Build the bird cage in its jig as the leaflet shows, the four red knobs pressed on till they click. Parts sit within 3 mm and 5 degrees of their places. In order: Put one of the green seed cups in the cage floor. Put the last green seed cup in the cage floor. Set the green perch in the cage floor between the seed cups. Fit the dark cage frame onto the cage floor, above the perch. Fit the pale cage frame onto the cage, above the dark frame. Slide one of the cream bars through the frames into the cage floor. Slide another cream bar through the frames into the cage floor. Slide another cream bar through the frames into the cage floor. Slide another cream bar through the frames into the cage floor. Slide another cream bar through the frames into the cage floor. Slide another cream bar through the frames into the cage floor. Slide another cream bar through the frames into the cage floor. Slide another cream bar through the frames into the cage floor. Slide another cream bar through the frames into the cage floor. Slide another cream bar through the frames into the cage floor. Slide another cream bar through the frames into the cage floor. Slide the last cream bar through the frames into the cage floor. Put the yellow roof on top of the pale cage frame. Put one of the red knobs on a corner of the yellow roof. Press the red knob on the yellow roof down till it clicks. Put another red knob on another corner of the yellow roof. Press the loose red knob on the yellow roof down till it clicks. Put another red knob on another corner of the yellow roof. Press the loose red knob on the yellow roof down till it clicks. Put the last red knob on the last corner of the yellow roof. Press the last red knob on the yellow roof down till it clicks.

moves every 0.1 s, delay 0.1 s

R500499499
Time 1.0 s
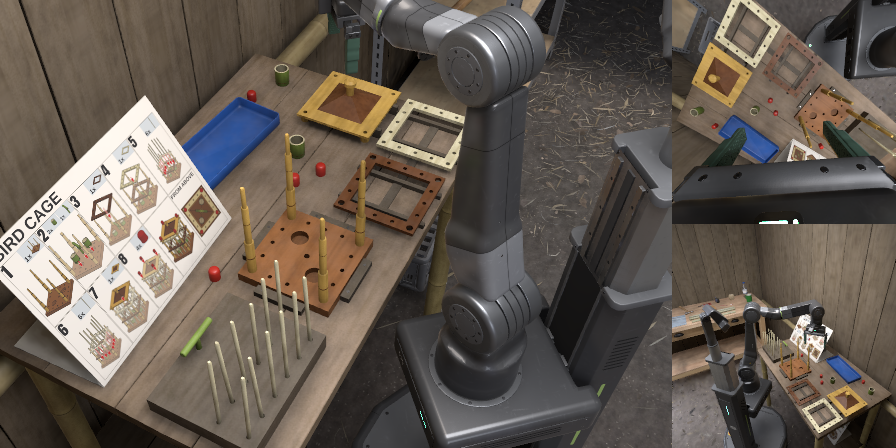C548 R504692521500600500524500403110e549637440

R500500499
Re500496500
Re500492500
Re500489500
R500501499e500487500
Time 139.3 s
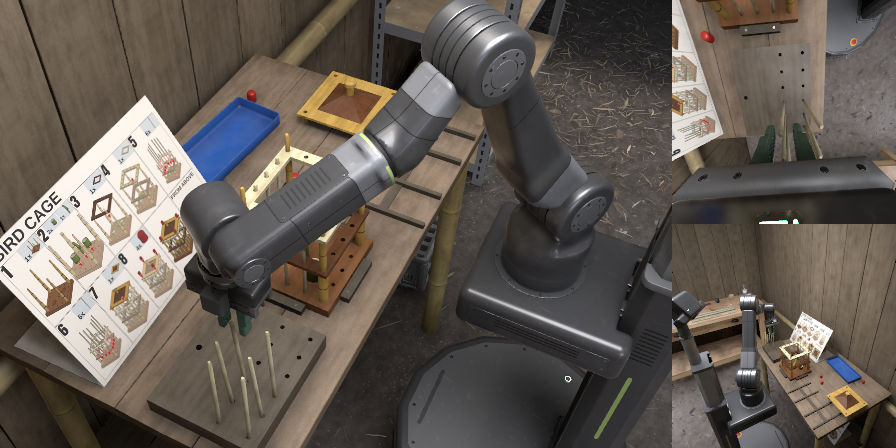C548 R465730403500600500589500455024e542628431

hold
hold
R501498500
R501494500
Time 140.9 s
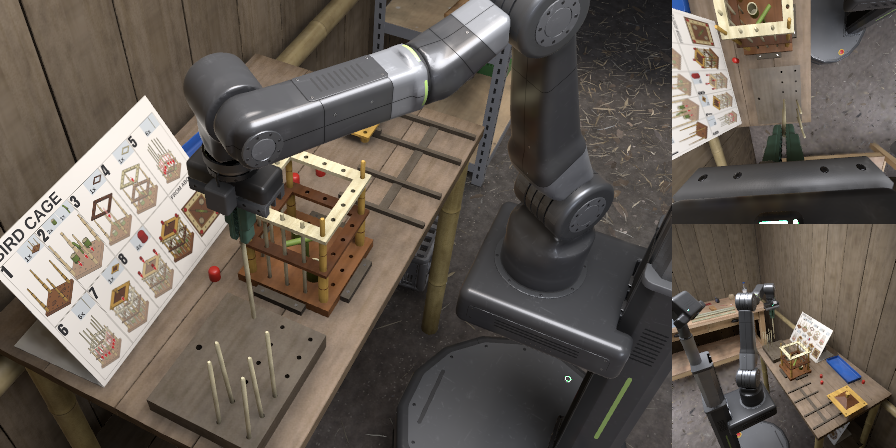C548 R471687413500600500589500455005e559617442

R528476540
R529479541500501500500
R529480542
R529481542
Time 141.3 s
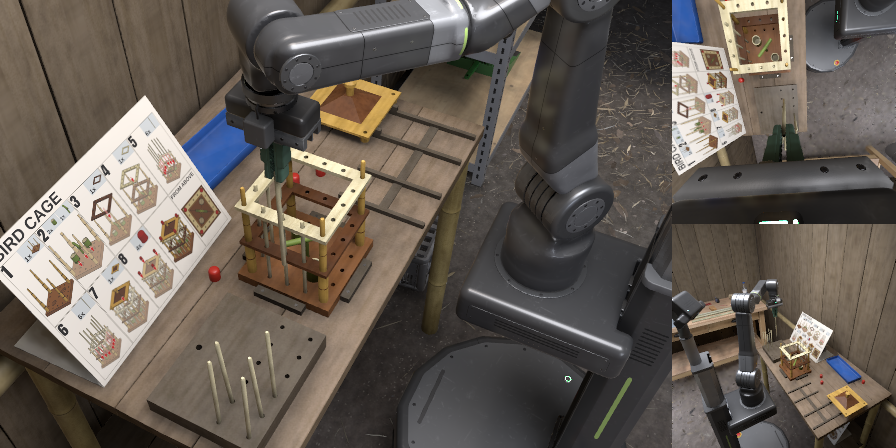C548 R483675430499600499589500454005e573612452

R529482541500500499500
R526488537
R522496533
R516510524
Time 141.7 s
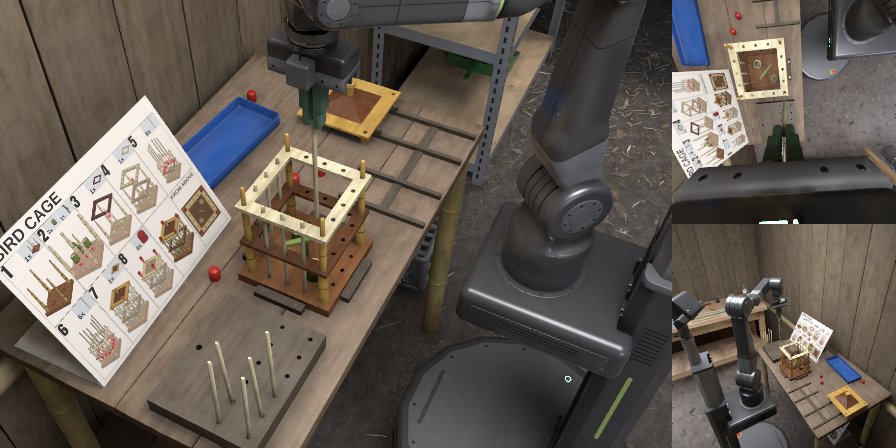C548 R495668447500600499589500454005e587610459

R511520515
R505520508
R502514503
R500507501
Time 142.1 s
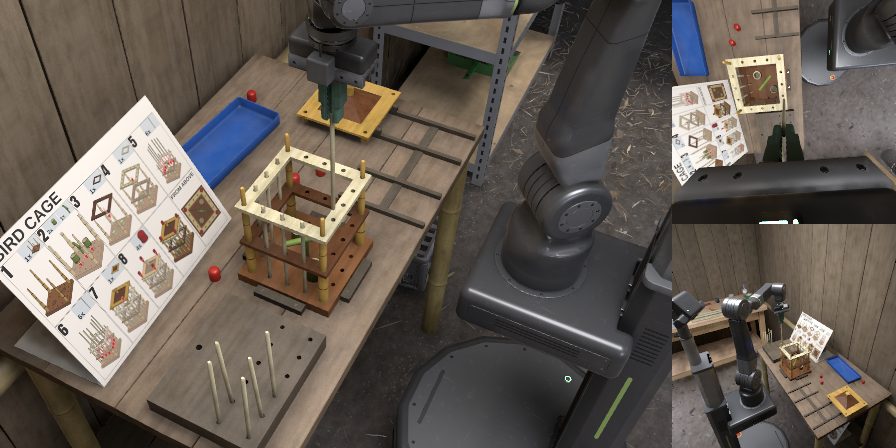C548 R500675455500600499589500454005e592610461

hold
hold
R501500500
hold
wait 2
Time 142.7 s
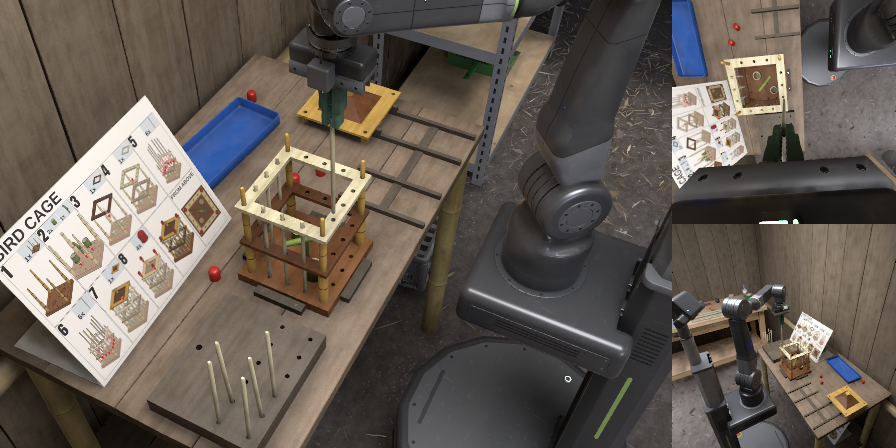C548 R500677455500600499589500454005e592610461

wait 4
R501502503499500501500
R501505505
R502507505
R501508503
R501508501
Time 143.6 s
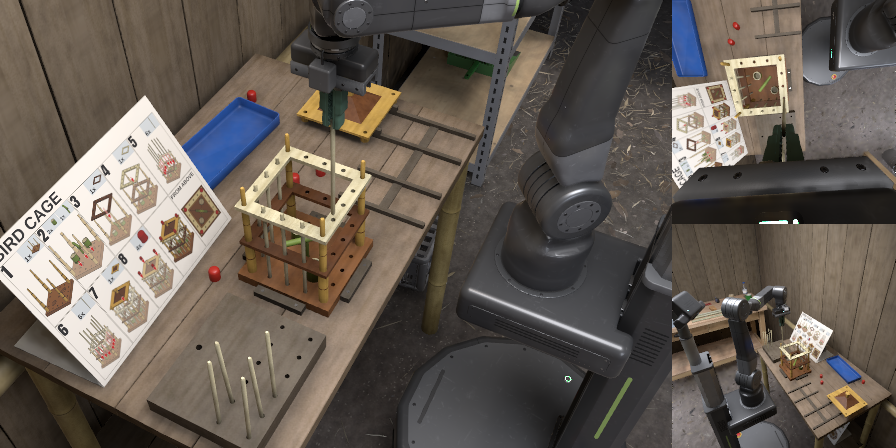C548 R500679457499600498589500454005e593610461

R501509501
R500510501
R500512500
R500519500
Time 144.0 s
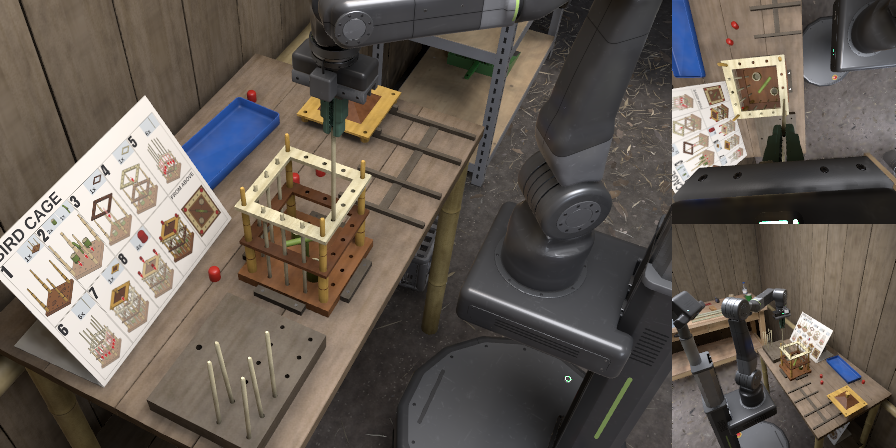C548 R501683457499600498589500454005e592610461

R501527500
R501532500
R500533500
R500528501
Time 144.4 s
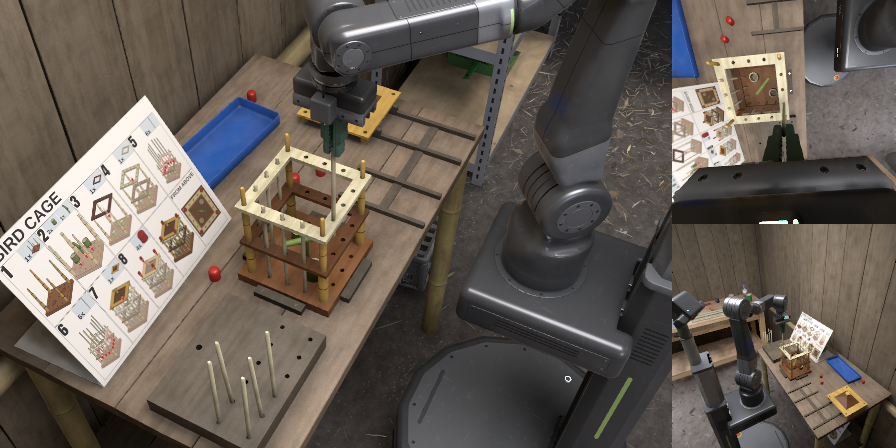C548 R501694457499600498589500454005e590610460

R501523501
R501520500
R500520500
R500525500
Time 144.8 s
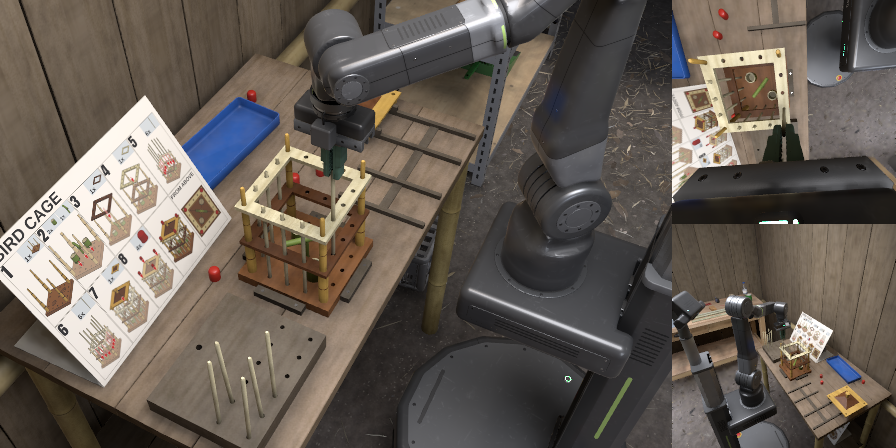C548 R501705457499600498589500454005e586610460

R501531500
R501533500
R501531501
R500525501
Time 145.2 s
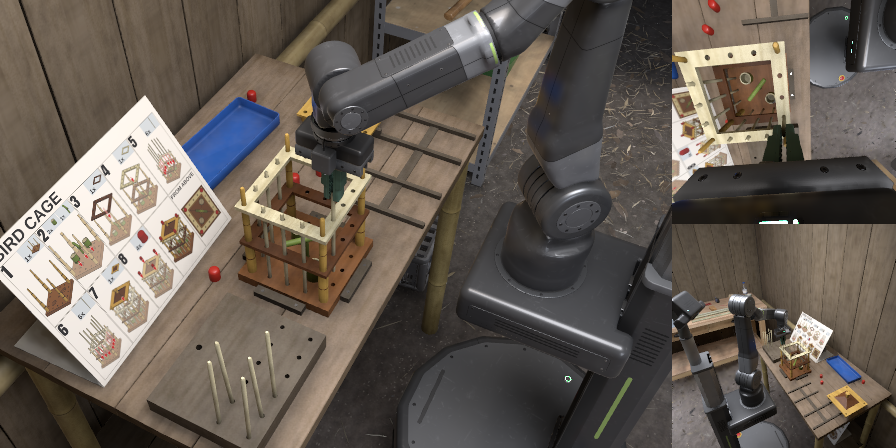C548 R501718457499600498589500454005e580611458

R500519500
R501513500
R501509500
R501507501
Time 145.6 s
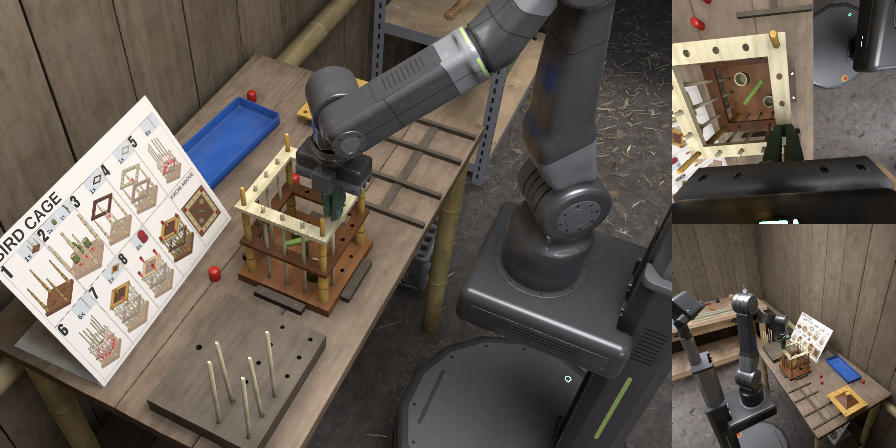C548 R500727457499600498589500454005e574612457

R500506501
hold
R501501500
hold
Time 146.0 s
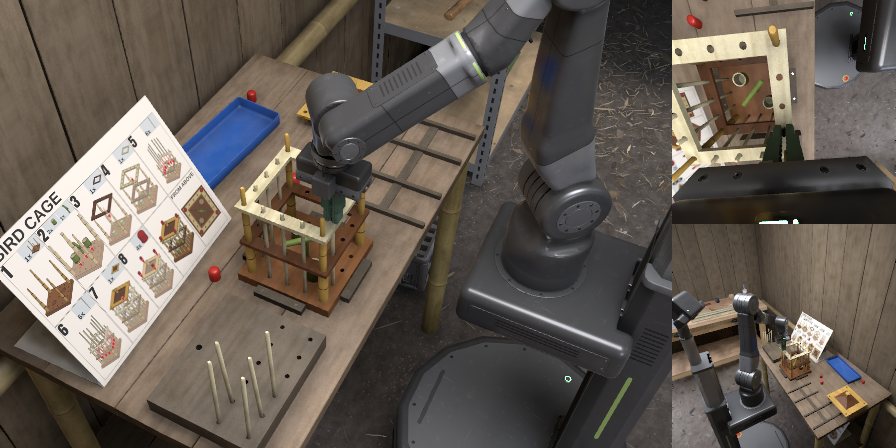C548 R500730457499600498589500454005e572612457

hold
R500500500499500500519
hold
hold
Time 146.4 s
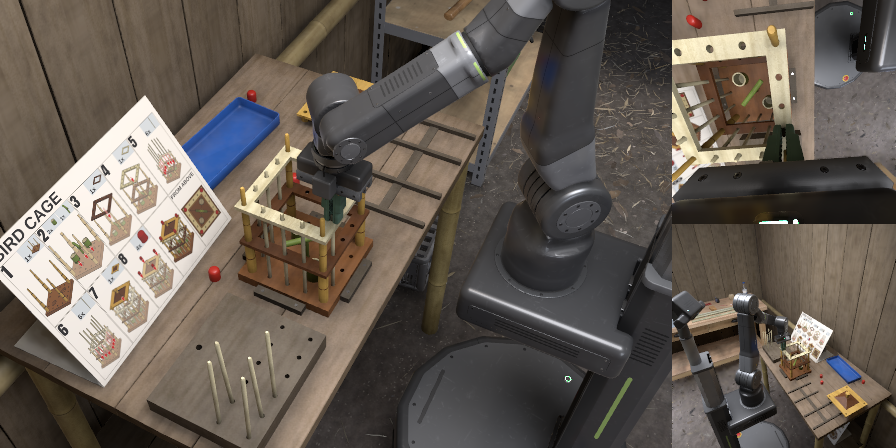C548 R500730457499600498589500454005e572612457

hold
hold
hold
R501499501
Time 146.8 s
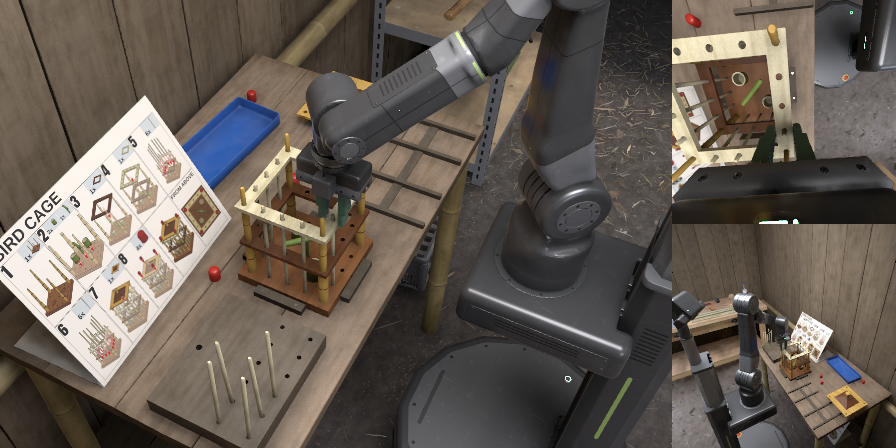C548 R500730457499600498589500454024e572612457

R501495501
R501488500
R500478497
R498471493
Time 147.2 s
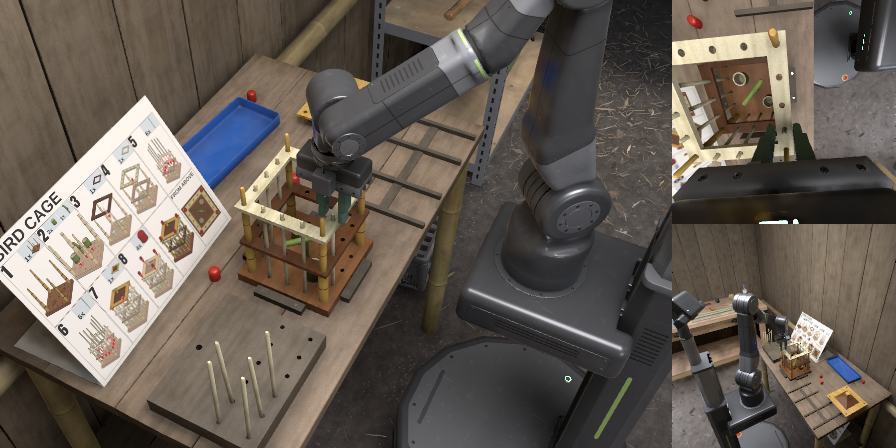C548 R500727457499600498589500454024e574612457

R493473483
R489481472
R485492462501500500500
R482499455
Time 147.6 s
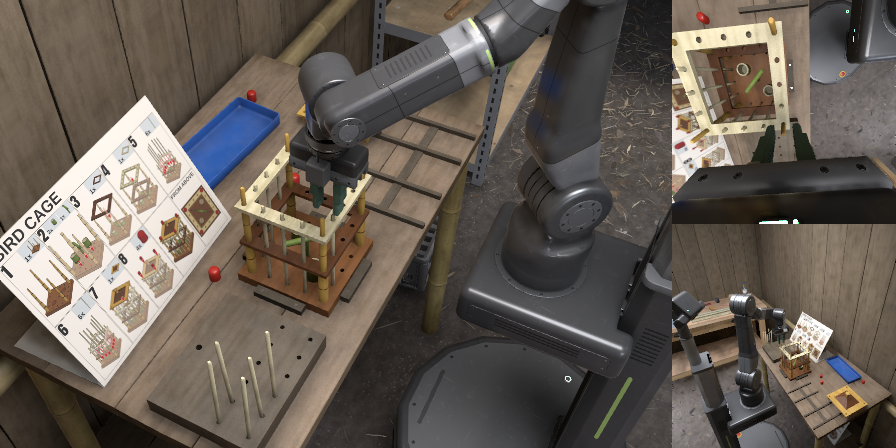C548 R498717451499600498589500454024e578611457

R481502452
R481503451500500499500
R481503451
R481503452
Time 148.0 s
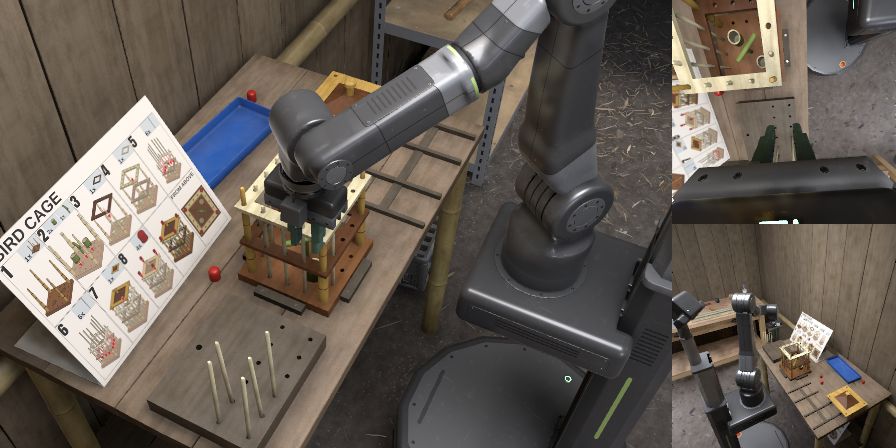C548 R489717429500600500589500454024e568614449

R481502453
R482503454
R485506460500500500500
R489510470
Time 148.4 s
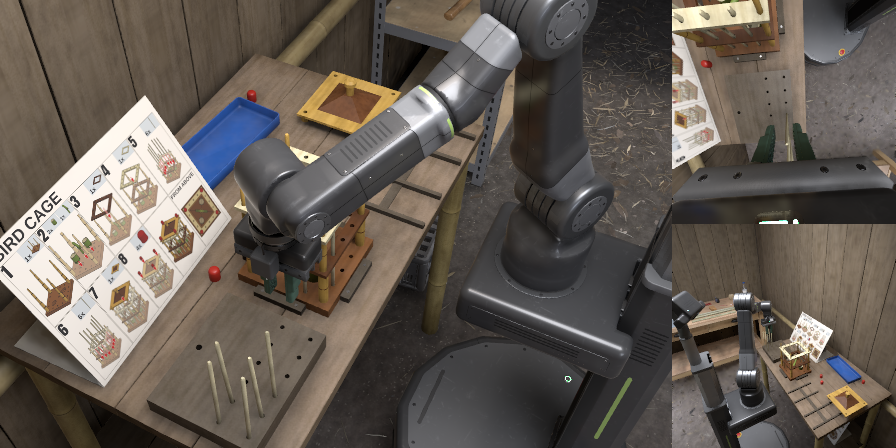C548 R481718407500600500589500454024e558619438

R494517482
R497522492
R499519498
R501513500
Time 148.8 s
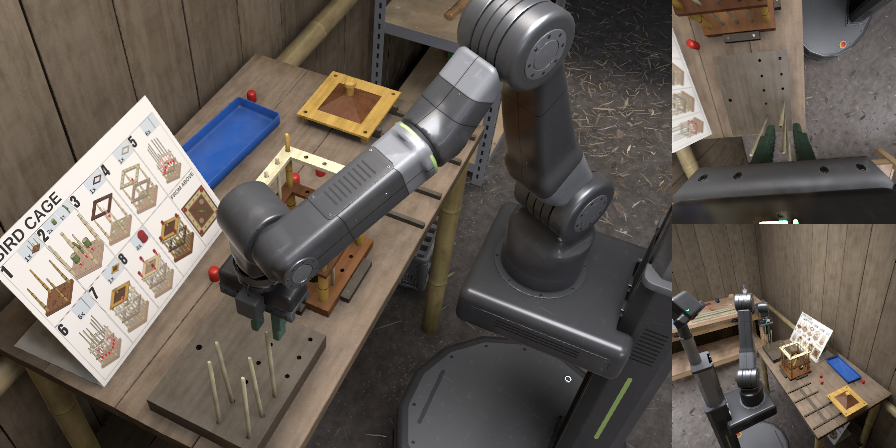C548 R477726398500600500589500454024e552623431

R501506501
hold
hold
hold
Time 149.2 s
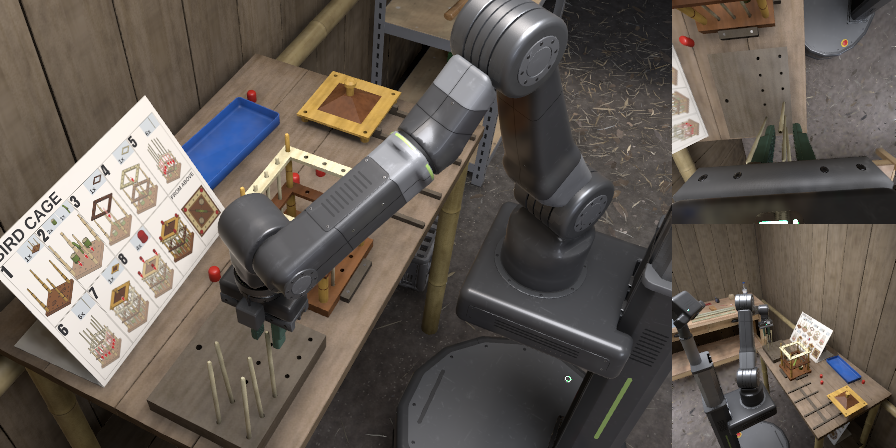C548 R477729398500600500589500454024e551624430

R501500501500500500475
hold
hold
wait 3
R501496500
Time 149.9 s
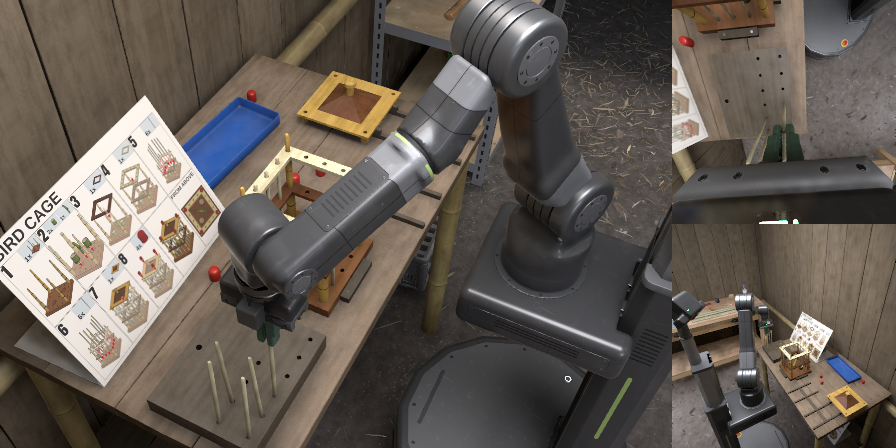C548 R477730398500600500589500454005e550624430

R501491500
R501484501
R501478501
R501470502
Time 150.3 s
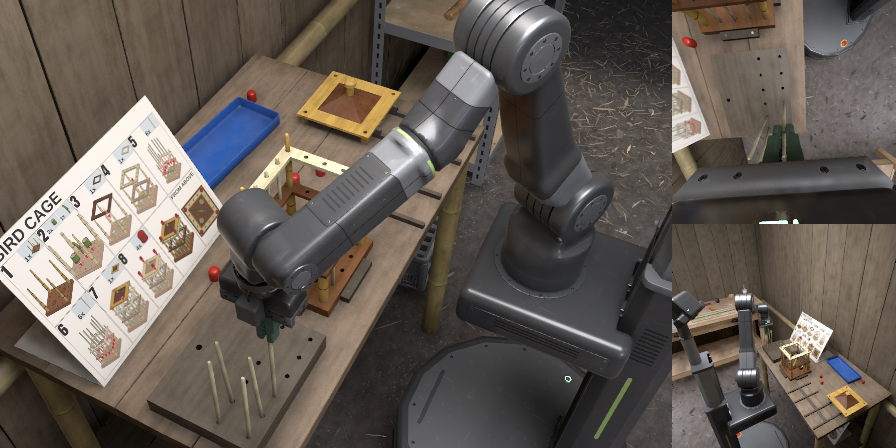C548 R477726398500600500589500454005e552623431

R502463504
R505457510
R508455517
R511457525
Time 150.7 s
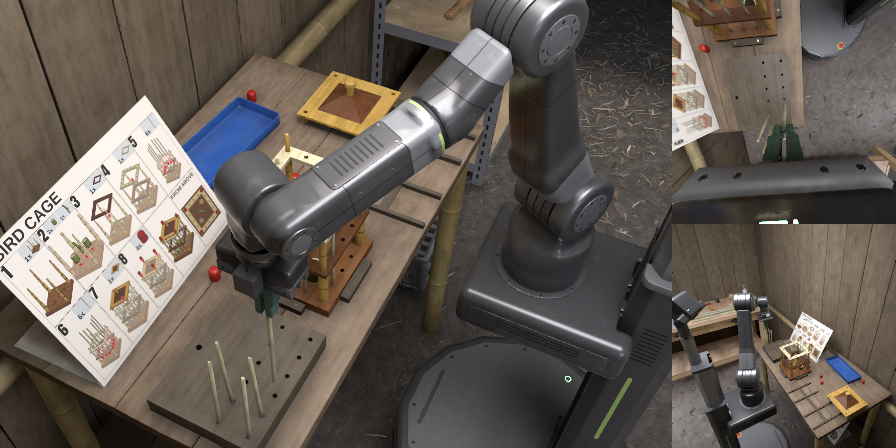C548 R478713399500600500589500454005e557619436

R513461531501500500500
R515465536
R517469539501500499500
R517470540
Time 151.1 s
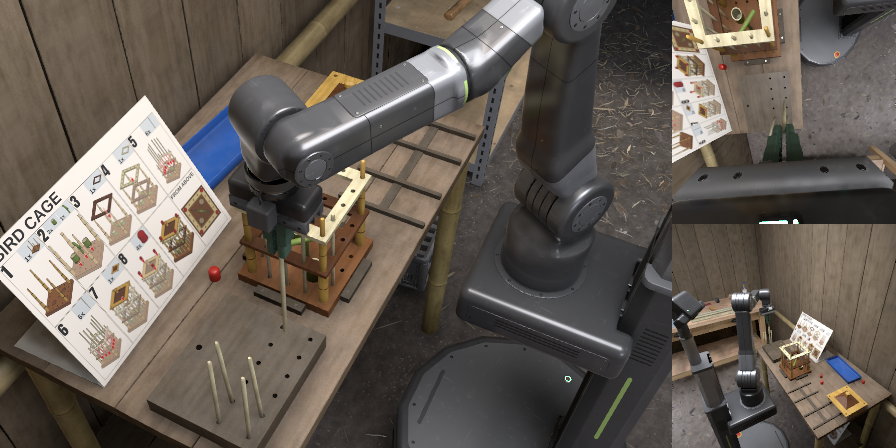C548 R483693412500600500589500454005e568614445

R517471540
R518471541501500499500
R518471541
R517470541
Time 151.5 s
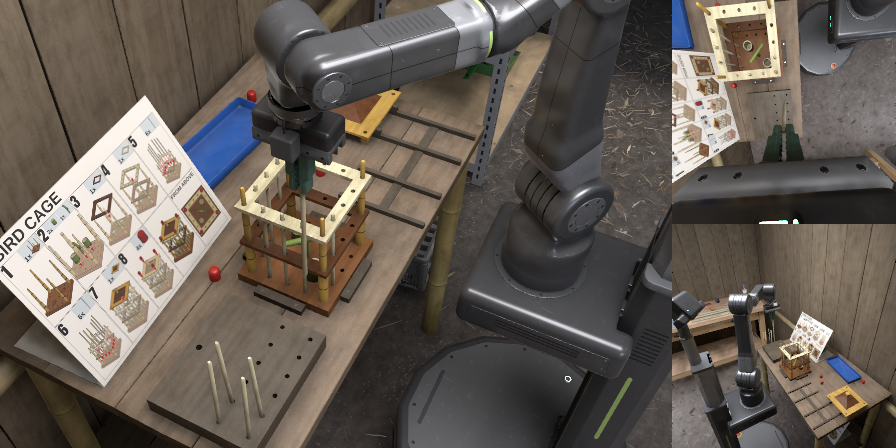C548 R490680430501600501589500454005e579611454

R517470541502500499500
R517473540
R516478539
R514487536
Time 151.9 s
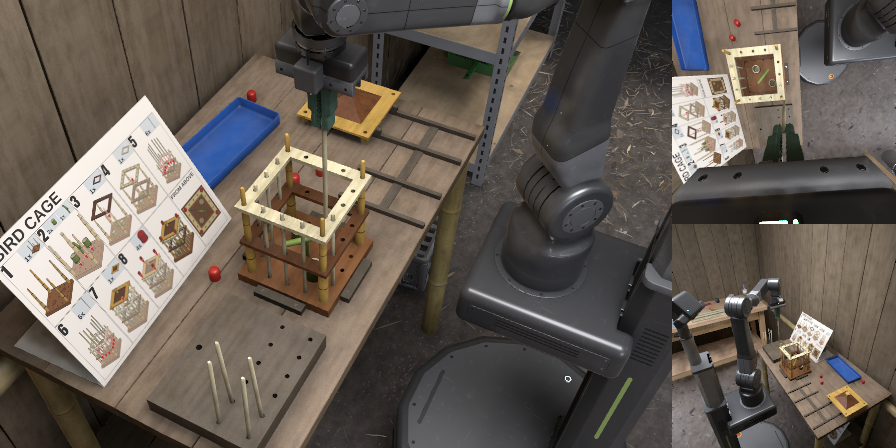C548 R498668447502600502589499454005e588610459

R512501531
R509515522
R506526513
R503527507501500500500
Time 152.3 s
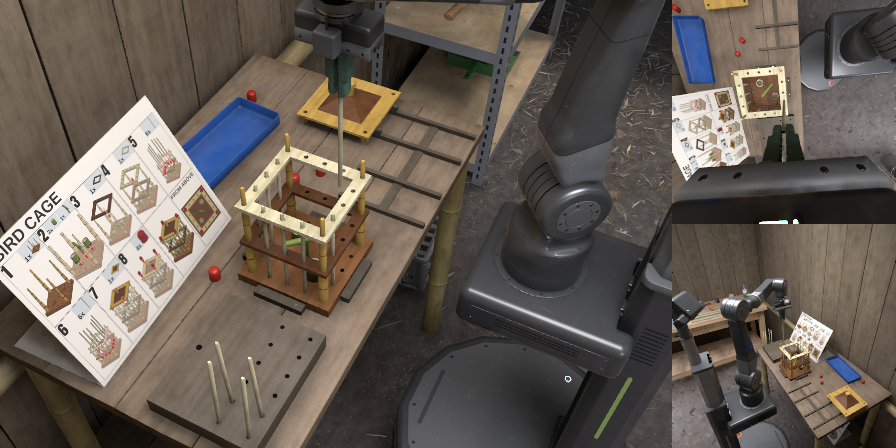C548 R503667461502600502589499454005e594610461

R501519503
R500510501
hold
hold
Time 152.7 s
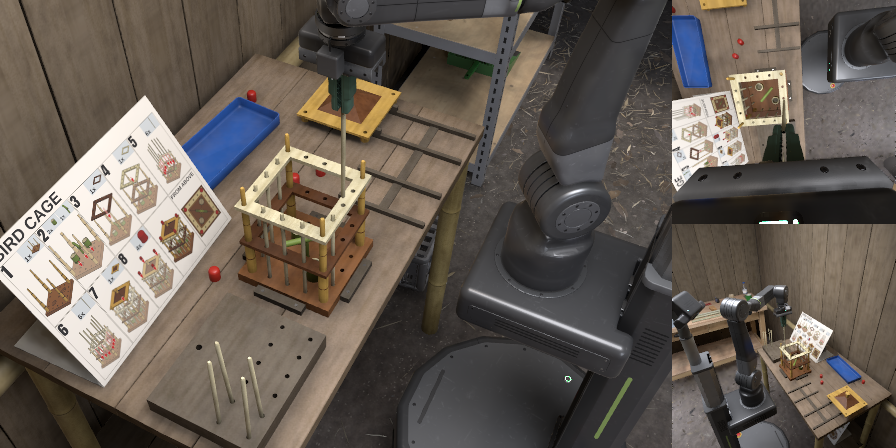C548 R504676463502600503589500454005e595610461

hold
hold
R500500500
hold
hold
R500500500
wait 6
R502502503
R504504506499500501500
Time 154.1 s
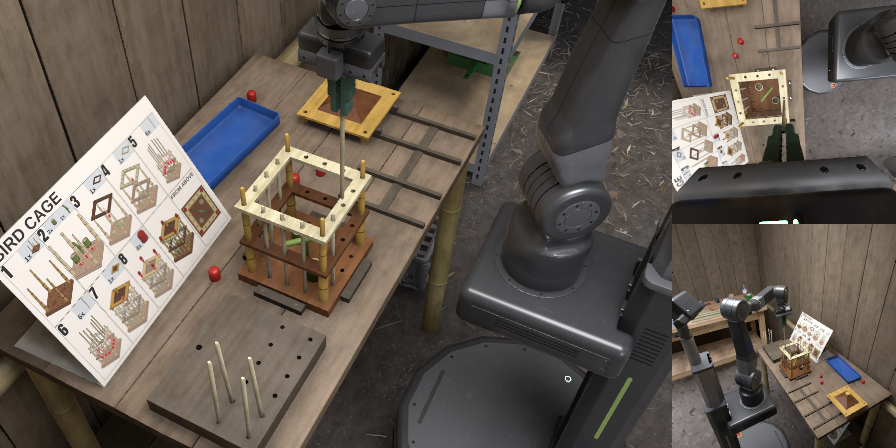C548 R503676462502600503589500454005e594610461

R503506505
R502508503
R500509501
R500509501
